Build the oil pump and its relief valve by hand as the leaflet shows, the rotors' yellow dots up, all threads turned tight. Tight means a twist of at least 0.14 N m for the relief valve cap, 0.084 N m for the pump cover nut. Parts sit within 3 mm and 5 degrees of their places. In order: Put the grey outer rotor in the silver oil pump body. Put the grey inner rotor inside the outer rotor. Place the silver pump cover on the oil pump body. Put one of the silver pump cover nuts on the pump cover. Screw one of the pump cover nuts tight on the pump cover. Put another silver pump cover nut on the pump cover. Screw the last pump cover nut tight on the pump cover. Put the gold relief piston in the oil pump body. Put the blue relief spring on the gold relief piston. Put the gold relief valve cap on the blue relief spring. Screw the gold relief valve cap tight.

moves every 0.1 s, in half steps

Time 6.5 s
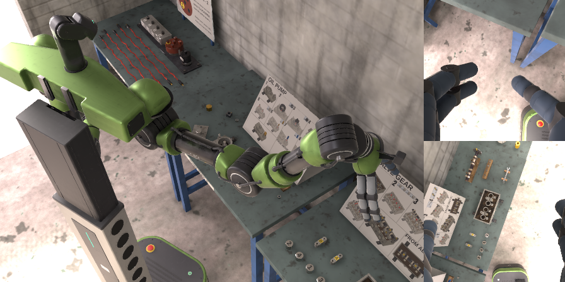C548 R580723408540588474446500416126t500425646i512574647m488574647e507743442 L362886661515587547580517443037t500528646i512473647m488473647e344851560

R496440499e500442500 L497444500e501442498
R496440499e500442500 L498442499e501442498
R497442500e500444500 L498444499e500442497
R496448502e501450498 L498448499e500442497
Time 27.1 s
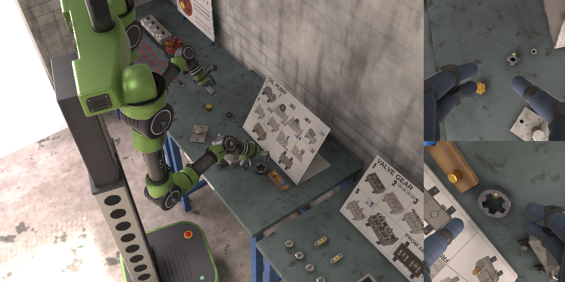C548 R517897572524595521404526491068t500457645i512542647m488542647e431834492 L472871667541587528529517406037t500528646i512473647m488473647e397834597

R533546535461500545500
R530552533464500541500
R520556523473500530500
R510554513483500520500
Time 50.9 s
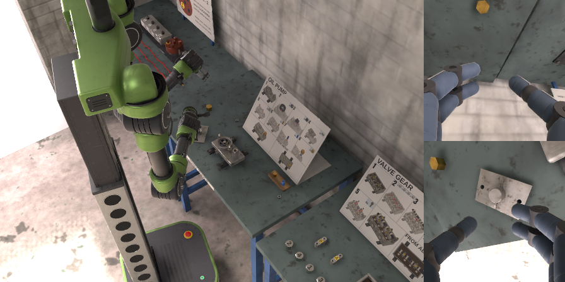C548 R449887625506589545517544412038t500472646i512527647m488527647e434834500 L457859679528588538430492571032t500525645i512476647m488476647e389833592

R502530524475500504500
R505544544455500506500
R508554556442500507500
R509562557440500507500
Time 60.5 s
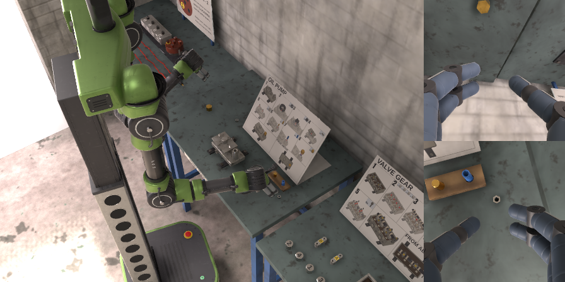C548 R529894536542589518539500408031t500475645i512524646m488524646e428833495 L458859679528588538430492571032t500525645i512476647m488476647e389833592

hold
hold
R498500499
R500502500499500502500t500503500i500496500m500497500
R508510503494500511500t500504500i500495500m500496500
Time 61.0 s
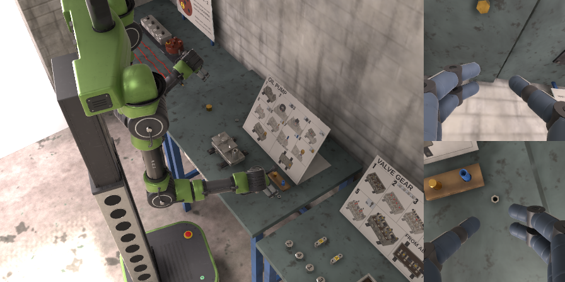C548 R529894536542589517538500408031t500475645i512524646m488524646e429833495 L458859679528588538430492571032t500525645i512476647m488476647e389833592

R518520509489502524500
R532530514484502541500t500504500i500496500m500496500
R541538519480502553500t500499500i500499500m500501500
R544546518478502556500t500505499i500496499m500496499
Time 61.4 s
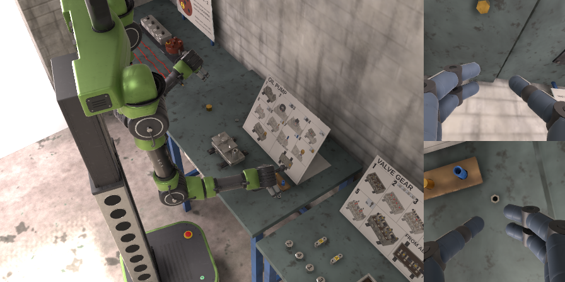C548 R533899538526596511537500407022t500480645i512518646m488520646e442833497 L457859679528588538430492571032t500525645i512476647m488476647e389833592

R540552517479502552500t500502500i500499500m500497500
R528556513484502538500t500506499i500495499m500495499
R515554506489502524500t500512496i500490497m500491498
R506548502t500501500i500499500m500499500
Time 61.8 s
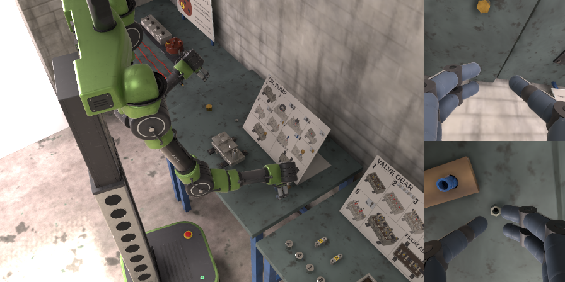C548 R538908540502600501536500407012t500486644i512514645m488515645e462829503 L458859679528588538430492571032t500525645i512476647m488476647e389833592

R500538500t500496502i500503501m500502501
R500524500
hold
R500504500
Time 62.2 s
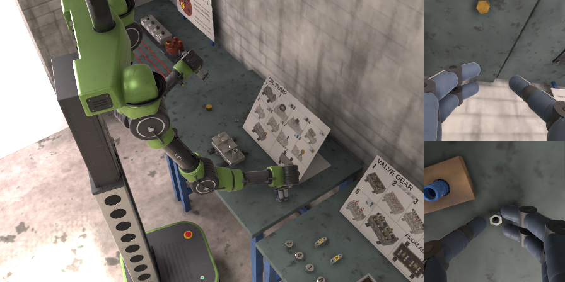C548 R538913540500600500536500407017t500482646i512516646m488516646e466827504 L457859679528588538430492571032t500525645i512476647m488476647e389833592

hold
hold
Rt500504500i500497500m500497500
R500500500500502500500t500505500i500496500m500496500
Rt500505500i500496500
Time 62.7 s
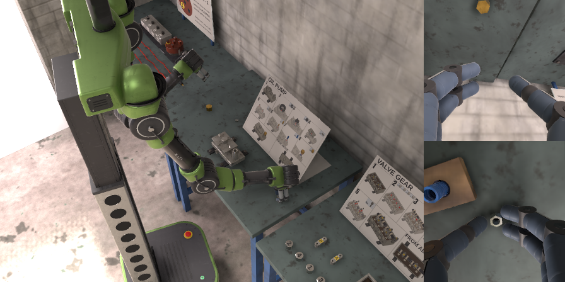C548 R538913540500600500536500407015t500484646i512516646m488516646e466827504 L458859679528588538430492571032t500525645i512476647m488476647e389833592

R500500500500500500500t500505500i500496500m500496500
Rt500505500i500496500m500496500
Rt500505500i500496500m500496500
Rt500503500i500495500m500496500
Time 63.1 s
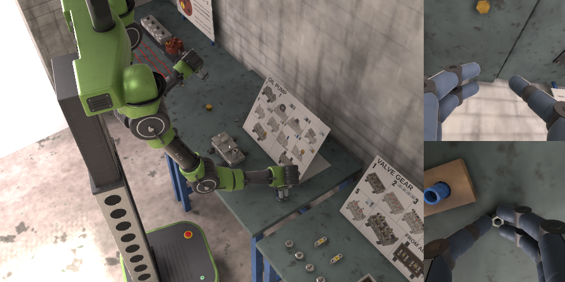C548 R539913540500600500536500407004t500489646i512511647m488511647e466827504 L457859679528588538430492571032t500525645i512476647m488476647e389833592

Rt500500499i500495500m500501500
Ri500494500
Rt500504499i500498499m500498499
Rt500508497i500497498m500494498
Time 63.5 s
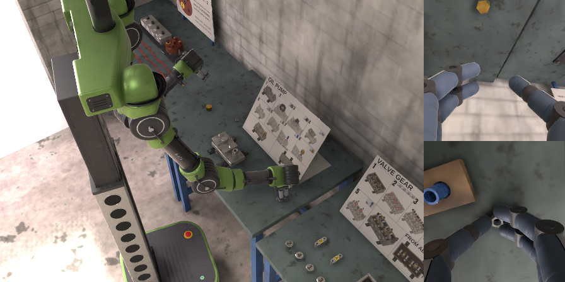C548 R539913540500600500536500407004t500489645i512508647m488512647e466827504 L458859679528588538430492571032t500525645i512476647m488476647e389833592

R497498500t500511496i500496497m500491497
R498484499i500494497
R497466500501498498500
R492444504503496492500
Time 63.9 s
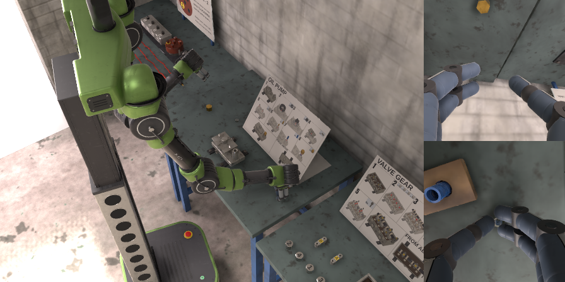C548 R539911540500600500536500407001t500492645i512508646m488510646e465828504 L458859679528588538430492571032t500525645i512476647m488476647e389833592

R482426514506490485500m500492497
R465416533512480474500
R446414555517468465500i500493497
R428422576517458460500m500491497
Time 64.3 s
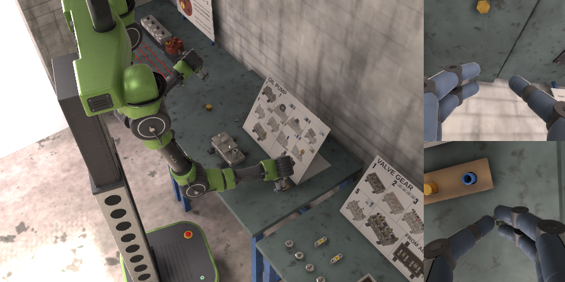C548 R536901543509600504542500409001t500492645i512508646m488510646e454831502 L458859679528588538430492571032t500525645i512476647m488476647e389833592

R413434592517450460500
R405448606517446465500
R400460613514444471500
R400468615511444478500
